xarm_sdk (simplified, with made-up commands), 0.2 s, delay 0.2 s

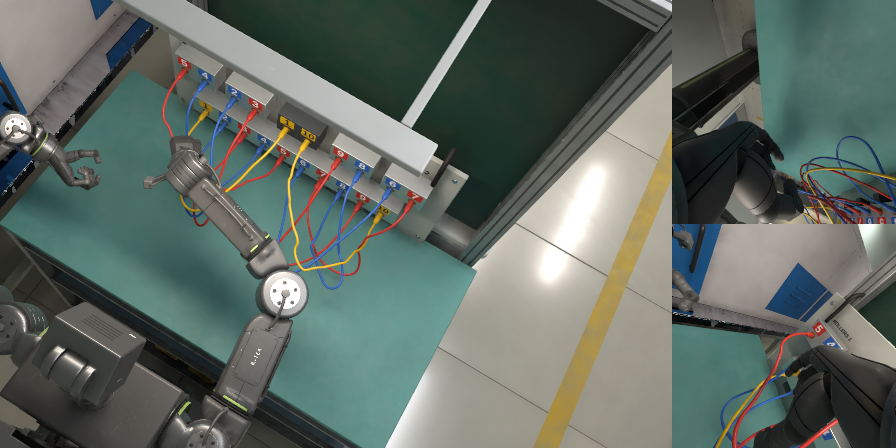R 545 173 281, 4 8 -100, 77 63 9, 48, tips 12 -2 104, 12 80 104, 5 37 62, -8 33 55, -18 33 50. L 456 318 237, 63 -75 -22, 63 32 71, 14, tips 14 -21 91, 14 -58 92, 5 -36 63, -9 -34 56, -18 -33 50. Base. Camera 16 -312 1710, 38 8 -92, 49 -86 13
right.set_servo_cartesian([545.4, 173.2, 281.4, 175.0, -2.1, 129.6])
right.set_gripper_position(509)
right.move_thumb(12.4, -2.4, 103.9)
right.move_index(12.4, 80.4, 104.2)
right.move_middle(5.4, 36.6, 62.2)
right.move_ring(-8.4, 33.4, 55.3)
right.move_little(-18.0, 32.8, 50.1)
left.set_servo_cartesian([455.5, 318.5, 237.0, 107.4, 42.0, 52.0])
left.set_gripper_position(146)
left.move_thumb(14.2, -20.8, 90.7)
left.move_index(14.1, -58.1, 91.7)
left.move_middle(5.0, -36.4, 62.7)
left.move_ring(-8.8, -33.5, 55.8)
left.move_little(-17.9, -33.1, 50.2)
base.move(0.0, 0.0, 0.0)

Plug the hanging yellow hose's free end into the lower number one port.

right.set_servo_cartesian([504.2, 121.2, 291.8, 174.2, -4.6, 129.7])
right.move_thumb(12.2, -2.9, 104.1)
right.move_index(12.4, 80.3, 104.3)
right.move_middle(5.4, 36.5, 61.4)
right.move_ring(-8.5, 33.3, 54.8)
right.move_little(-17.3, 32.7, 49.8)
left.set_servo_cartesian([447.5, 312.9, 242.3, 107.3, 42.0, 51.8])
left.set_gripper_position(361)
left.move_thumb(13.1, -5.1, 95.3)
left.move_index(12.9, -73.8, 96.2)
left.move_middle(5.0, -36.4, 63.2)
left.move_ring(-8.8, -33.6, 55.6)
left.move_little(-17.3, -33.3, 49.8)
